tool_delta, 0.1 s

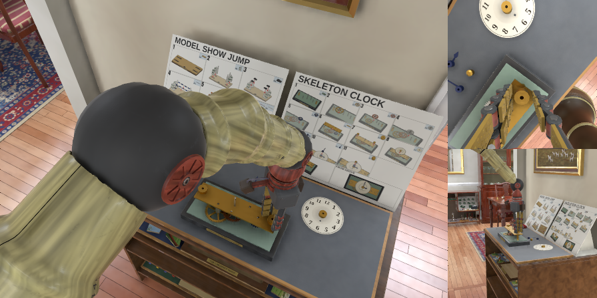R 135 783 424, 1 100 1, 21 1 -98, 33. Base. Camera 895, 1 77 64, 100 -1 0

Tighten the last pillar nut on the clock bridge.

R500500500499500440500 B500500500
